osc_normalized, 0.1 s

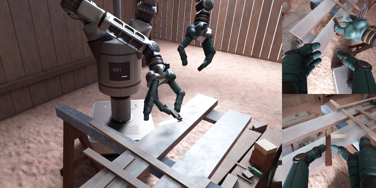R 784 245 820, 76 20 -62, 25 -97 0, 17, tips 0 -27 231, 37 135 229, 0 18 234, -37 124 232. L 538 414 958, 55 -26 -79, -20 -96 18, 66, tips 0 49 232, 37 -46 235, 0 -46 234, -37 -46 234. Camera 1734 4 1393, -89 9 -45, 10 100 0

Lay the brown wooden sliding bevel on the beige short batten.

[0.062, -0.061, 0.057, 0.000, -0.001, 0.041, 0.98, 0.000, 0.000, 0.000, 0.000, 0.000, 0.000, 0.000, 0.000, 0.000, 0.000, 0.000, 0.000, 0.000, 0.000, 0.000, 0.000, 0.000, 0.000, 0.34, 0.000, 0.000, 0.000, 0.000, 0.000, 0.000, 0.000, 0.000, 0.000, 0.000, 0.000, 0.000]
